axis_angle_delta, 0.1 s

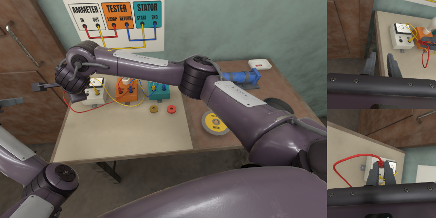R 628 152 162, 63 30 -72, 75 1 66, 11. L 613 331 187, 62 -45 -64, -43 -88 20, 24. Base. Head -21 54. Camera 125 -25 598, 54 -21 -81, -36 -93 0

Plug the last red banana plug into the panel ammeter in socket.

right position: 2.2 -0.5 0.1; rotation: 0.57 0.27 -0.78 23.7; gripper: 0.0
left position: 0.0 0.0 0.0
base: 0.0 0.0 0.0
